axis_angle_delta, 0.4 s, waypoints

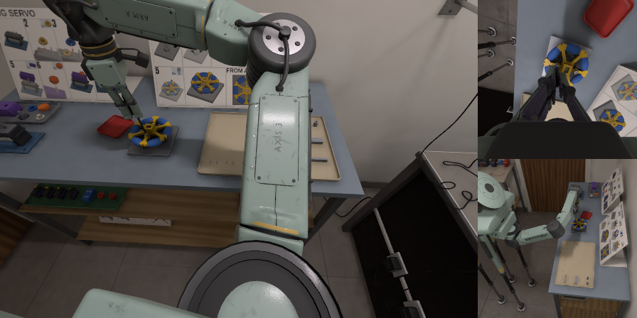R 590 381 147, 0 0 -100, 90 43 0, 4. Base. Camera 230 16 488, 60 13 -79, 21 -98 0

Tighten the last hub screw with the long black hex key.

position: 0.7 0.1 1.0; rotation: 0.00 0.00 1.00 41.5; gripper: 0.0
base: 0.0 0.0 0.0
